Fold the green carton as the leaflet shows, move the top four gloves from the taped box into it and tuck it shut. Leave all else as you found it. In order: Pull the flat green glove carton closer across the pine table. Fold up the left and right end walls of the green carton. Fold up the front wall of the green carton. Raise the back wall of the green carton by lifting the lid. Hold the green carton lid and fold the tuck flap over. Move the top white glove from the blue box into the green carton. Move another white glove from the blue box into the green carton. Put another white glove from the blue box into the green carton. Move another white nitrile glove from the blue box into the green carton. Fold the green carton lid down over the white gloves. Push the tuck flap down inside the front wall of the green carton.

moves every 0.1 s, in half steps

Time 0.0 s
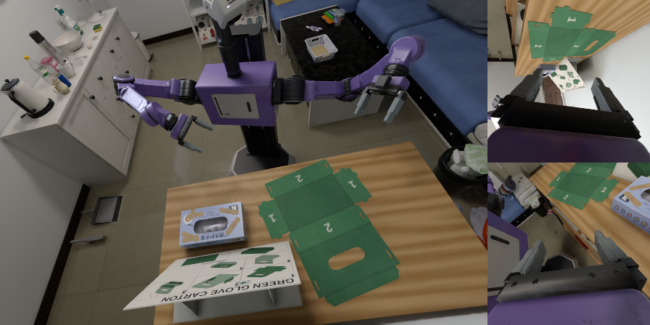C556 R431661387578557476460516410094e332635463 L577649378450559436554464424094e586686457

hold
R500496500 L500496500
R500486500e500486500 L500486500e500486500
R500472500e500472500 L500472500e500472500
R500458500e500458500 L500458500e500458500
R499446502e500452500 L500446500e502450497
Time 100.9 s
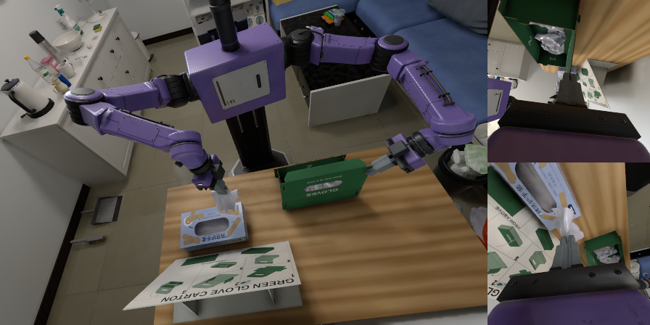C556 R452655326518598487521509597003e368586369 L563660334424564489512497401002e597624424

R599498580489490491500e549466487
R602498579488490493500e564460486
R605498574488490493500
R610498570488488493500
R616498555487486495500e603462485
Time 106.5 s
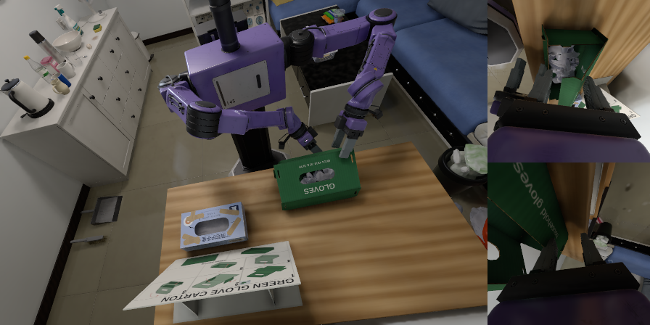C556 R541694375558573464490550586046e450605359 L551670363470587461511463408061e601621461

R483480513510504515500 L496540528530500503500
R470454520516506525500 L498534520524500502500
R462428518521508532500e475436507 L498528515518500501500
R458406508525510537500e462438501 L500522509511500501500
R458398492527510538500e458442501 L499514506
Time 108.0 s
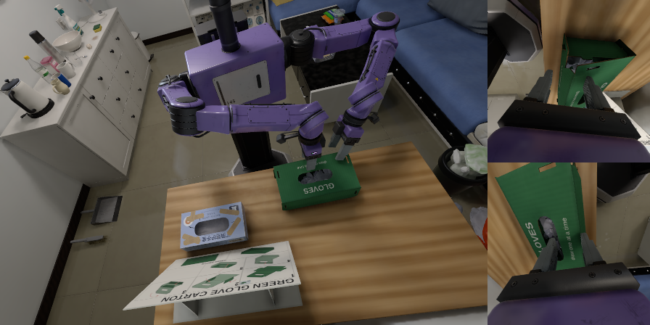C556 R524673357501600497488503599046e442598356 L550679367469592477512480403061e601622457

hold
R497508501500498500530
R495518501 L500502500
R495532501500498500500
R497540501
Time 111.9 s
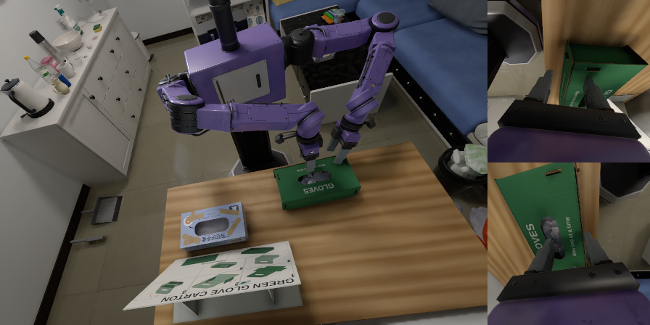C556 R523676357501600492487508599058e442597357 L550686369469592476512479403061e601623457

R501478498e494498499
Re495502497
hold
hold
hold
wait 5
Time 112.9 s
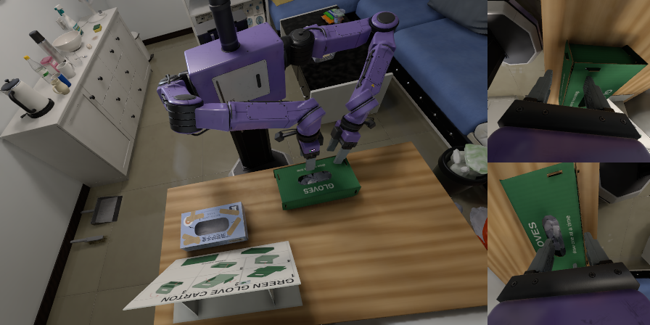C556 R523673357501600492487508599058e442596357 L550686369469592476512479403061e601623457

R490484497 L500472500
R481468494 L502436501
R469458494 L513408501
R459458495 L527406506
R456462496 L546414508
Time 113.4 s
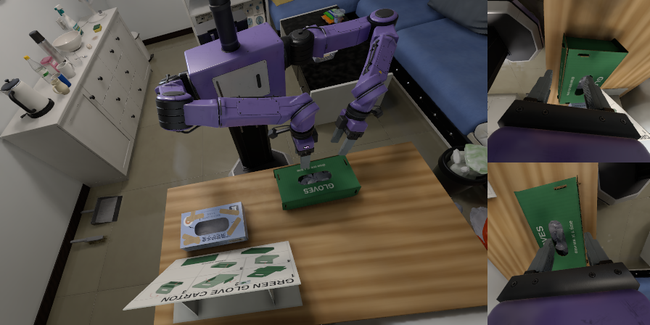C556 R517666356502600492487508599058e437592356 L553672369469592477512479403061e601621459

R457464494 L561428510
R465470494e462486494 L556448507
R472478496 L539468504
R483488497 L520484502
hold
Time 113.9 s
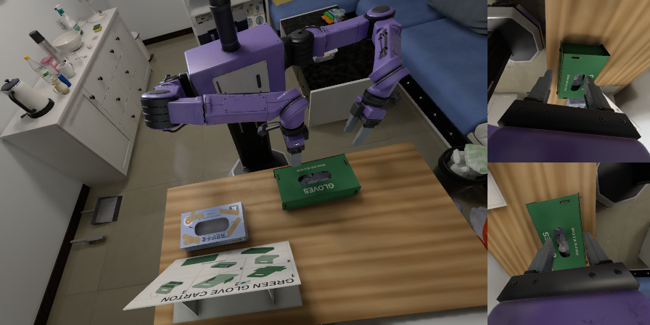C556 R511661356501600492487508599058e429588355 L562663370468592477512480403061e600620464

hold
R500500500
hold
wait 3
R497500501
hold
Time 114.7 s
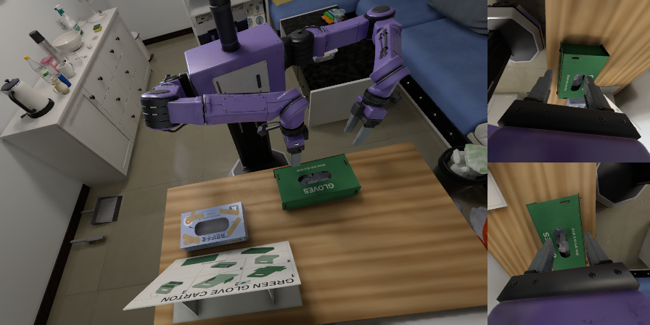C556 R511661355501600492487508599058e428588355 L562662370469592477512480403061e600620464

hold
hold
hold
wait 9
R500498500
hold
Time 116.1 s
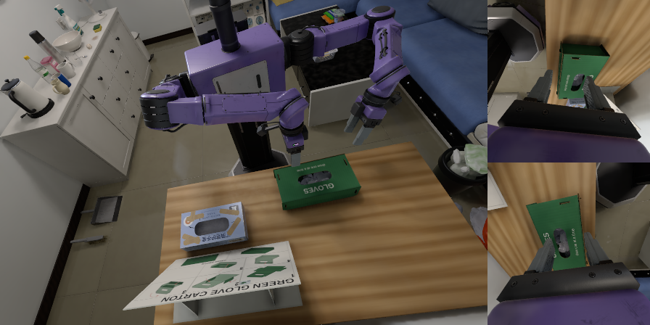C556 R511661356501600492487508599058e428588355 L562662370469592477512480403061e600620464

hold
R500500500
done
